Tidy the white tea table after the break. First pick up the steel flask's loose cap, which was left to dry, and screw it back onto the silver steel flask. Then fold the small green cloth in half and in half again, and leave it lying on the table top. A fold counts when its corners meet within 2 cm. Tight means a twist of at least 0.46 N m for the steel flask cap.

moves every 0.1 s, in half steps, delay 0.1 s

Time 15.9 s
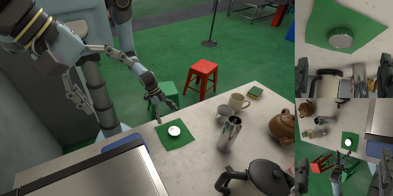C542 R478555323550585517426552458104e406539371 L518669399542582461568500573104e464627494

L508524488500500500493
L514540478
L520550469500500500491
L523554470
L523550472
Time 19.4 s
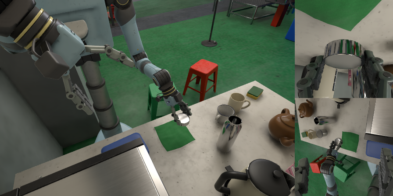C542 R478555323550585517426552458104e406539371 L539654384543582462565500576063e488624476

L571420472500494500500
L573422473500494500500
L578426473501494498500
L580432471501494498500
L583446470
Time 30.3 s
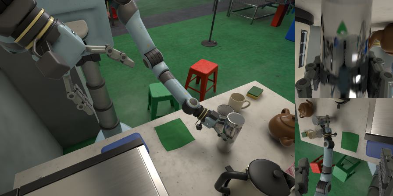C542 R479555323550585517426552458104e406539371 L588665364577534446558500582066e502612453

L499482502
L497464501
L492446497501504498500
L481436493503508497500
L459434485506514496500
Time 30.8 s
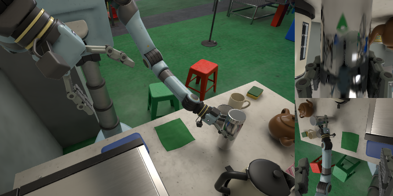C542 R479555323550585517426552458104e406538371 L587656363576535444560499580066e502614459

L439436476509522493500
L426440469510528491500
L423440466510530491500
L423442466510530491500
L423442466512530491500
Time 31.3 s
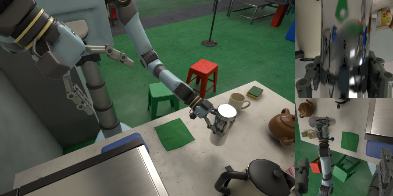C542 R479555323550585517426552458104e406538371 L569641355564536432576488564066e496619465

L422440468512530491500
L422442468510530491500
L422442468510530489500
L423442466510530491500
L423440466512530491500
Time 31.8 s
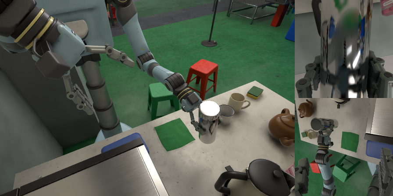C542 R479555323550585517426552458104e406538371 L549627347548539421588475541066e491620463

L424442469512530491500
L424442469512528491500
L422442468510528491500
L422442468512530491500
L424442469512530491500
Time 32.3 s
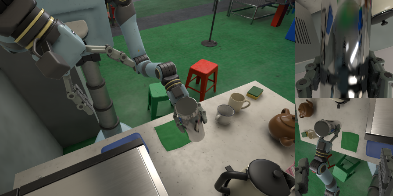C542 R479555323550585517426552458104e406538371 L529612338530544415593465515066e484619454

L423442471512528491500
L423442471512528491500
L422440470512530491500
L424442469511530493500
L425444471511528493500
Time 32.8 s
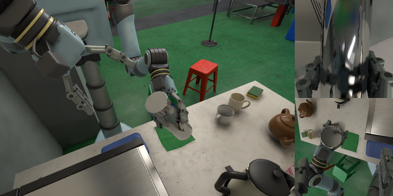C542 R479555323550585517426552458104e406538371 L510598330511552415590458486066e477612440

L431448473509526493500
L445458481506520494500
L462472487506514496500
L481484493
hold
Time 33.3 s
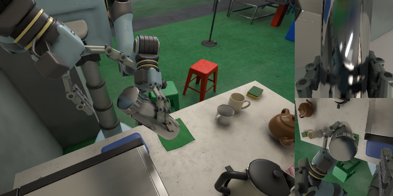C542 R479555323550585517426552458104e406539371 L497589325500557418584456470066e472606430

hold
hold
hold
R505510504500500500496
R513524507500500500488
R521542512498500499500
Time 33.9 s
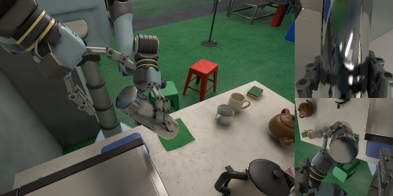C542 R480557323550585517426552458092e407540372 L497589325501557418584456470066e472606430

R527550514
R526548511
R522538510
R516528508
R513524507501502498497
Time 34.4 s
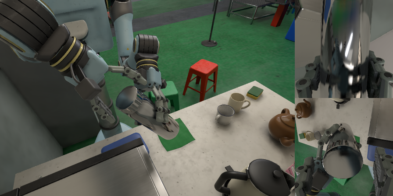C542 R486569326551585516426552458092e410547374 L497589325501557418585456470066e472606430

R507512505
R503504503
hold
hold
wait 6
R497498501499500502460
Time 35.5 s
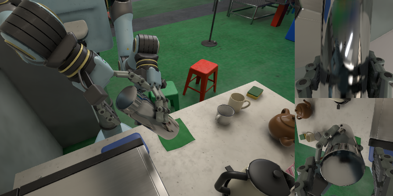C542 R487570326551584516426553458089e410549375 L497589325501557418585456470066e472606430

R497498501497500501460
R499498502498500499460
R499500502500500500460
R497500501500500500460
R497500501500500500490
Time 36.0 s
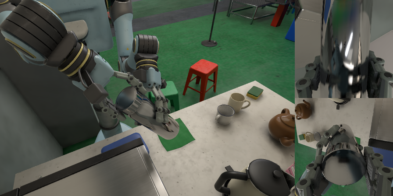C542 R487570326551585516426552458064e410549375 L497589325501557418584455470066e472605430

R499500502500500500490
R499500502500500500490
hold
hold
hold
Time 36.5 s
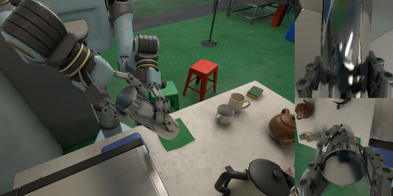C542 R487570326551584516426553458063e410549375 L497589325501557418584455470066e472606430

R497498501511518504500
R497498501523538508500
R497500501536560513500
R497500501548578515500
R499500502555590518500
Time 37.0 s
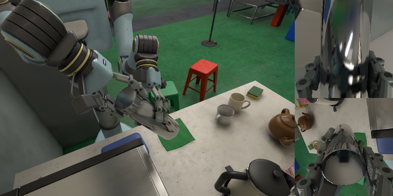C542 R487570326551585516414551503063e410549375 L497589325501557418584455470066e472606430

R500498500558596516500
R500498500558598516500
R500498500558600516500
R500498500558600516500 L499498504
R500498500558600516500
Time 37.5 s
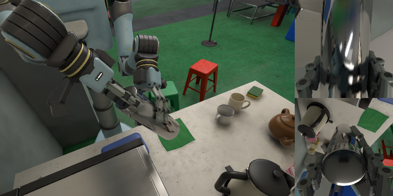C542 R487570326550585517450512586063e410548375 L497589325501556417584455470066e472606430

R501498498558600516500
R499496497558600516500
R499496497557600518500
R499496497555602518500
R499498496555602518500
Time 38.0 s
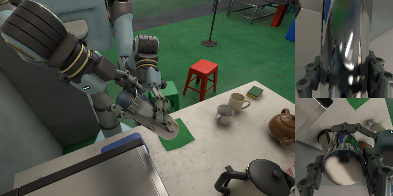C542 R487570327550585518536461585063e410548375 L497589325500556417584455470066e472606430

R499498496555602518500
R499498496555602519500
R498498495555602519500
R498498495555600519500
R497498497555600519500
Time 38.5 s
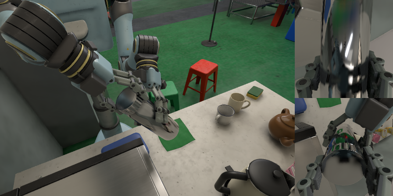C542 R487570327551584518585448499063e410548375 L497589325500556417585456470066e472606430

R497498497553592519500
R497498497547584517500
R497496497539570516500
R496498499531560513500
R496498499526548511500
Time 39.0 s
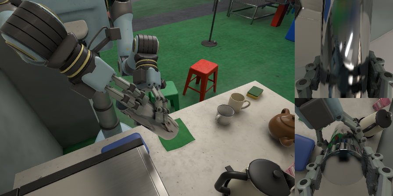C542 R487570327551584517564475427063e410549375 L497589325500556417585456470066e472605430

R496498499520538509500
R495496496514530507500
R494498498511524506500
R494498498509520505500
R496498499507516505500
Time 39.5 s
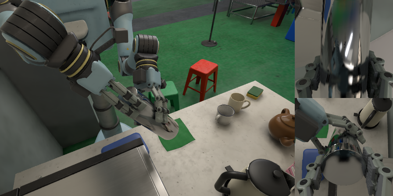C542 R487570327552584516544490411063e410549375 L497589325500556417584456470066e472606430

R496496499507514505500
R497496497505512504500
R497496497503510503500
hold
hold
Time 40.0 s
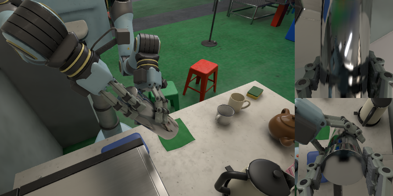C542 R487570327551584517540494409063e410548375 L497589325498558418584456467066e473605429

R499498502500500500500
hold
hold
hold
R499498502500500500500
hold
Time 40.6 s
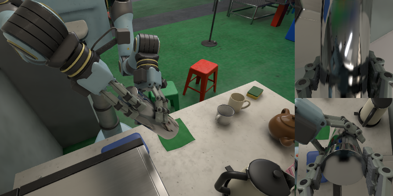C542 R488570327551584517541493409063e410548375 L497589325499557418584456468066e473605429

hold
hold
R497498501502502501540
hold
hold
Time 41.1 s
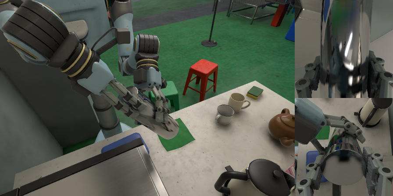C542 R488570327551584517542493409068e410548375 L497589325500556417584455470066e472606430

hold
hold
hold
hold
hold
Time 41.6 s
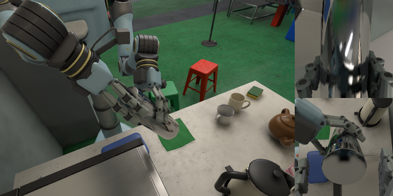C542 R487570327551584517541494409104e410548375 L497589325501557418585456470066e472606430

hold
R494490498502506501500
R485478495501510503500
R474462491
R465448492
R467446492
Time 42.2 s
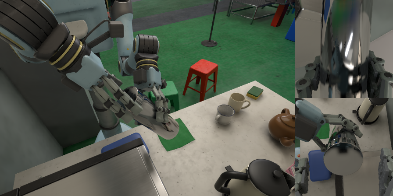C542 R483564325551585515537495407104e409547373 L497589325500556417585456470066e472606430

R472456494
R484474498 L509504505500498500500
R494488500 L522512510497492503500
L542528519492484506500
L563542527489476507500
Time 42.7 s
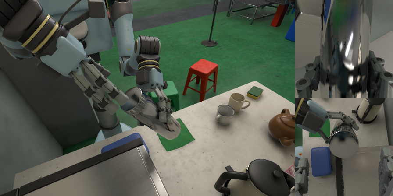C542 R479557324551585516537495407104e407544372 L502592327504555416587457476066e474608433

L578554532488472509500
L585558535488468509500
L587562537488466509500
L587562537486466510500
L587562537486466510500
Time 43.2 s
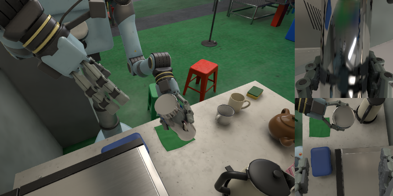C542 R479558324551585516537495407104e407544372 L523608336523546414593463506066e483617450

L588562538488466510500
L588562538488466509500
L588562538488466509500
L588562540486466510500
L588562540486466510500
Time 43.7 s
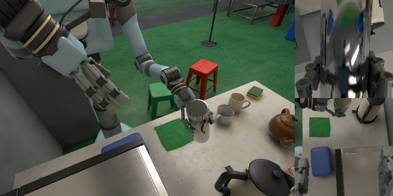C542 R479558324551585516537495407104e407544372 L546624345544539419590474536066e490620462

L588562540488464509500
L588562538488464509500
L587562537488464510500
L588562540486466510500
L588562540486466510500
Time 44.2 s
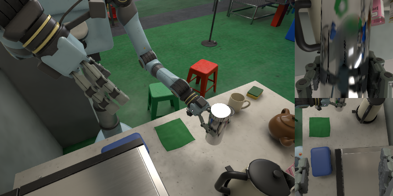C542 R479558324551585516537495407104e407544372 L569641355563535431576488564066e497619465

L588564540488466510500
L579560535490468509500
L564560529491472507500
L542556519494480504500
L519552511
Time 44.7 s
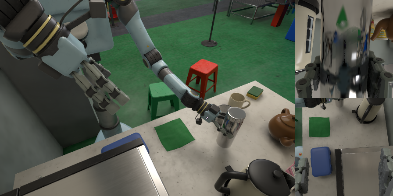C542 R479558324551585516537495407104e407544372 L587657363576534445559500581066e502614458

L505542504
L500532500
L498520499
hold
hold
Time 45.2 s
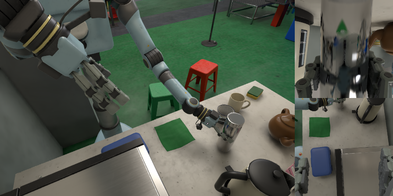C542 R479558324551585516537495407104e407544372 L588665364577534446558500581066e502612454

hold
L500498500498500499536
hold
hold
hold
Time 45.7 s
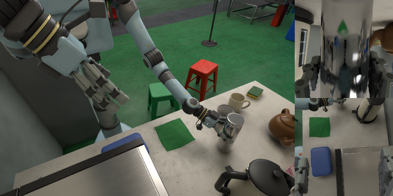C542 R479558324551585516537495407104e407544372 L588665363577534445558500581087e502611453

hold
hold
hold
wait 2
L491500507
L478500515
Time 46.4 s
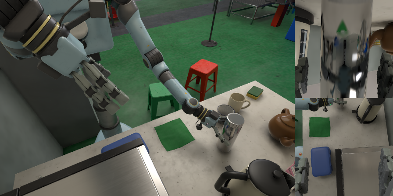C542 R479558324551585516537495407104e407544372 L588665364577534445558500581104e502612454

L460500528
L445498540500500500497
L432500548503502503500
L425502550508504507492
L428506542519508513500
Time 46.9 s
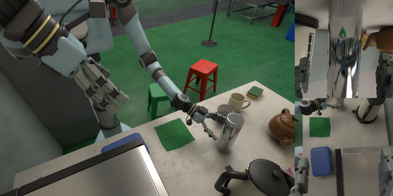C542 R479558324551585516537495407104e407544372 L573665374575538446559499581095e493621471

L434510532529514521490
L437510522533518527500
L438512520534520529490
L438512520536522530500
L439512521537522528490
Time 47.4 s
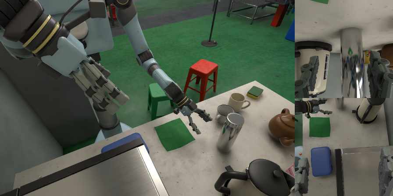C542 R479558324551585516537495407104e407544372 L557668381556567451571492570077e491623480

L439512521537520528500
L439512523537520528491
L439510523536520530500
L441508523536520530491
L441508523537520528500
